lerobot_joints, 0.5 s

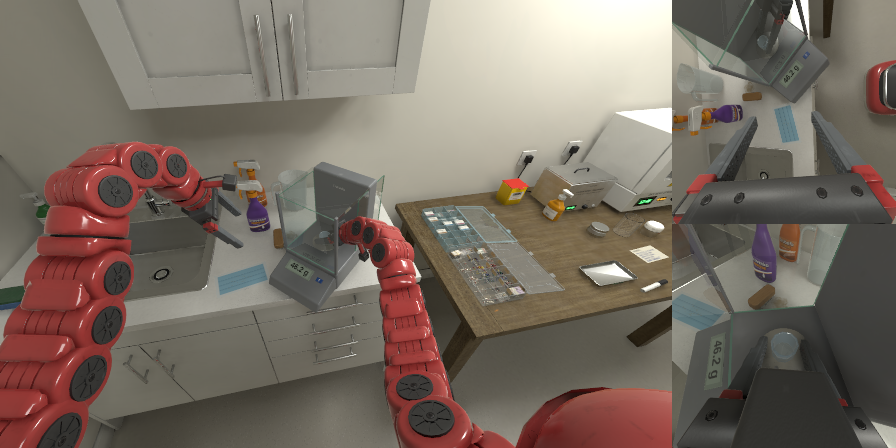R joints -12 17 15 15 49 -23 -36, 822 -110 121, 65 40 -64, 52 -85 0, 48. L joints 57 31 -35 11 18 -37 111, 698 121 313, 30 -32 -90, -95 -4 -30, 80. Torso joints 789. Camera 168 -16 754, 74 -15 -66, -20 -98 0
{"right_j1.pos": -11.9, "right_j2.pos": 16.9, "right_j3.pos": 15.1, "right_j4.pos": 14.5, "right_j5.pos": 48.8, "right_j6.pos": -23.4, "right_j7.pos": -35.9, "right_grip.pos": 60, "left_j1.pos": 57.2, "left_j2.pos": 30.8, "left_j3.pos": -34.5, "left_j4.pos": 10.7, "left_j5.pos": 17.7, "left_j6.pos": -36.9, "left_j7.pos": 111.0, "left_grip.pos": 100, "t1.pos": 788.5}

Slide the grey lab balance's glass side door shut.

{"right_j1.pos": -7.0, "right_j2.pos": 14.4, "right_j3.pos": 16.8, "right_j4.pos": 19.1, "right_j5.pos": 53.8, "right_j6.pos": -25.9, "right_j7.pos": -28.8, "right_grip.pos": 60, "left_j1.pos": 57.3, "left_j2.pos": 30.8, "left_j3.pos": -34.6, "left_j4.pos": 10.7, "left_j5.pos": 17.6, "left_j6.pos": -36.9, "left_j7.pos": 111.1, "left_grip.pos": 100, "t1.pos": 788.5}
